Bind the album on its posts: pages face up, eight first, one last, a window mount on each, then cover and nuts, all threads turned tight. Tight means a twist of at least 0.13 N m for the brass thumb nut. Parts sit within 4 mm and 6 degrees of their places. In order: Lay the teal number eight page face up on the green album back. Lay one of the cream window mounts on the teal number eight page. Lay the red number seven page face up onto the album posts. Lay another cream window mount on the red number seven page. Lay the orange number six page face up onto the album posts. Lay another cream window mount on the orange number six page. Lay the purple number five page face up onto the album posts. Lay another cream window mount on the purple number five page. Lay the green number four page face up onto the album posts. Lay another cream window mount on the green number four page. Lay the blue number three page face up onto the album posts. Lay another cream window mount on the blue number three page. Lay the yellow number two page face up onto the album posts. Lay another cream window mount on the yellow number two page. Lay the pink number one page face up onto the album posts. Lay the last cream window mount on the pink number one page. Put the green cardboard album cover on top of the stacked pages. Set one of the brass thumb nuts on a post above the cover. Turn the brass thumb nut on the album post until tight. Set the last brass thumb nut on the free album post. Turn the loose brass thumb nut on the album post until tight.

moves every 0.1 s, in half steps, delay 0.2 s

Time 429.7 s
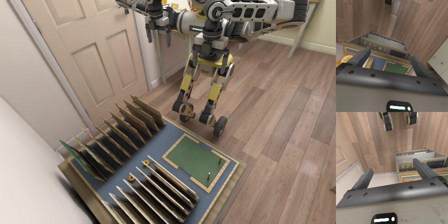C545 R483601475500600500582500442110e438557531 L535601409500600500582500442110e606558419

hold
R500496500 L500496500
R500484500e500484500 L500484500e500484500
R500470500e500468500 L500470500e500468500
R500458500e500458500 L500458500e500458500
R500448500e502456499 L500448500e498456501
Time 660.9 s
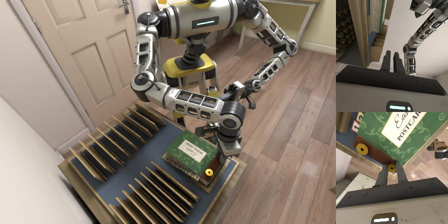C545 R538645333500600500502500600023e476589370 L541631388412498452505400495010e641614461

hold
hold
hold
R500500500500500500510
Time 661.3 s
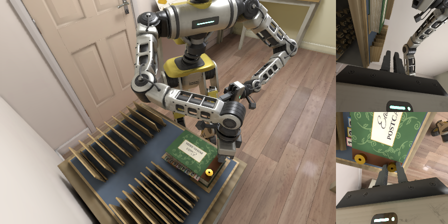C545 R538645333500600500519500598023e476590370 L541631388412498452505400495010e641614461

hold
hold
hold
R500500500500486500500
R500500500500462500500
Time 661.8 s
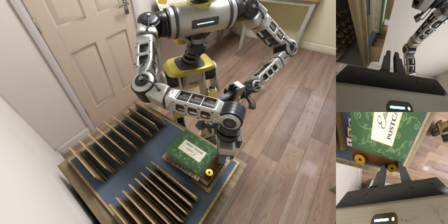C545 R538645333500600500519500598033e476590370 L541631388412498452505400495010e641614461

R500500500500434500500
R500500500500406500500
R500500500500388500500
R499500498500382500500
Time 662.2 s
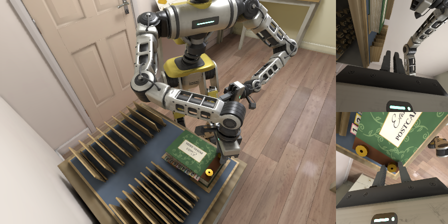C545 R538645333500600500463500593033e476589369 L541631388412498452505400495010e641614461

R500500500500380500500
R500500500500382500500
R500500500500382500500
R500500500500382500500
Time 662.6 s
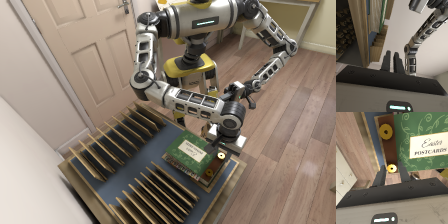C545 R538645333500600500408500540033e475586369 L541631388412498452505400495010e641614461

R500500500500380500500
R500500500500380500500
R500500500500382500500
R500500500500382500500
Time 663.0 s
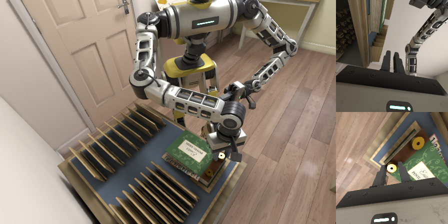C545 R538645333500600500411500454033e475584368 L541631388412498452505400495010e641614461

R500498500500382500500
R500500500500382500500
R500500500500380500500
R499500498500380500500
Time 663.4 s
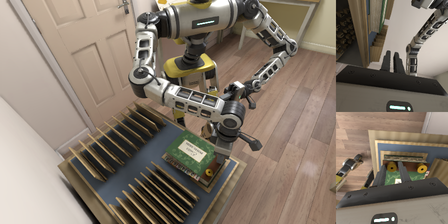C545 R538645333500600500479500402033e475583368 L541631388412498452505400495010e641614461

R500500500500382500500
R500500500500382500500
R500500500501382502500
R500500500501382502500
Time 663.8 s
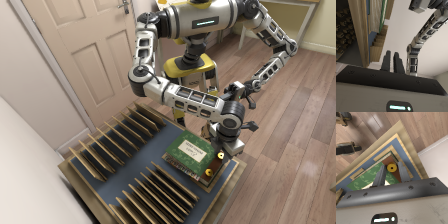C545 R538645332500600500571500429033e475581367 L541631388412498452505400495010e641614461

R500500500500380500500
R500500500500380500500
R500500500500382500500
R500500500500382500500
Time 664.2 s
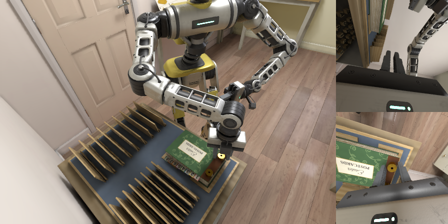C545 R537645332500600500600500499033e475580367 L541631388412498452505400495010e641614461

R500500500501394502500
R500500500501418502500
R500500500500448500466
R500500500500478500500
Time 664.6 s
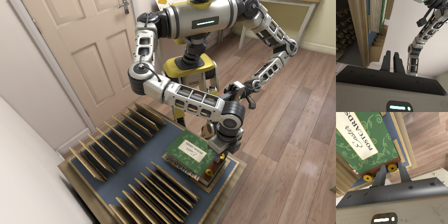C545 R538645333500600500570500572033e475579367 L541631388412498452505400495010e641614461

R500500500500494500500
hold
R500500500500514500500
R500500500500538500500
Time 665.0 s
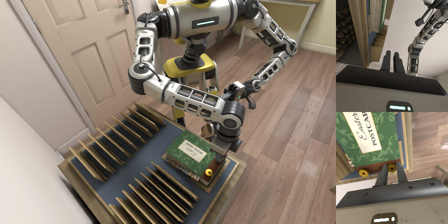C545 R538645333500600500565500576023e475579367 L541631388412498452505400495010e641614461

R500500500500568500500
R500500500500596500500
R500500500500612500500
R500500500500618500500
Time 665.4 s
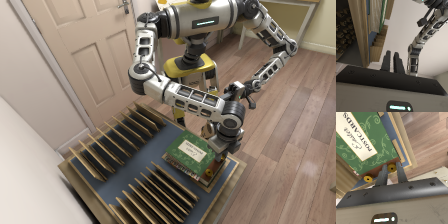C545 R538645333500600500593500538023e475579367 L541631388412498452505400495010e641614461

R500500500500618500500
R500500500500618500500
R497500499500618500500
R497500499500620500500
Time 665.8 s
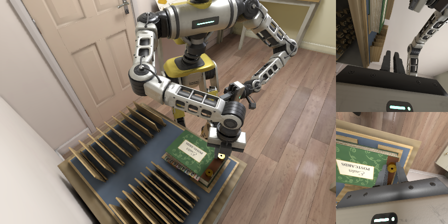C545 R538645333500600500588500453023e475581367 L541631388412498452505400495010e641614461

R498500501500620500500
R498500501500618500500
R498500501500618500500
R498500501500620500500
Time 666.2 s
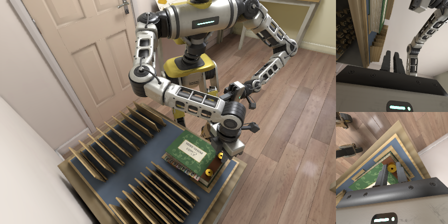C545 R538645333500600500508500400023e475582368 L541631388412498452505400495010e641614461

R498500501500620500500
R498500501500618500500
R498500501500618500500
R498500501500618500500
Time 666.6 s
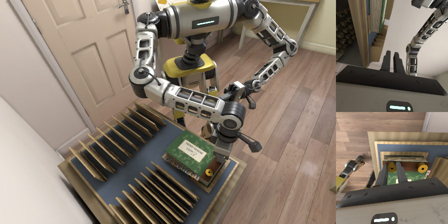C545 R538645332500600500436500423023e475583368 L541631388412498452505400495010e641614461

R498500501500620500500
R498500501500620500500
R498500501500618500500
R498500501500618500500
